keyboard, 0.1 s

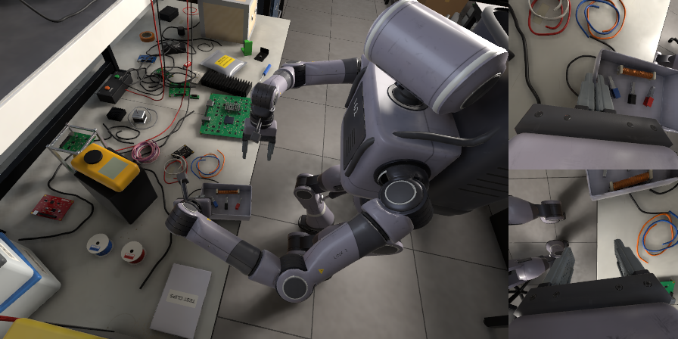R 56 662 514, -2 98 -20, -100 -1 3, 70. L -117 724 372, 4 77 64, 100 -8 2, 6. Camera 1536, 6 82 56, 100 -7 0

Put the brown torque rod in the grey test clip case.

R> d17 r5 w15 L> a9 s17 q1 x6
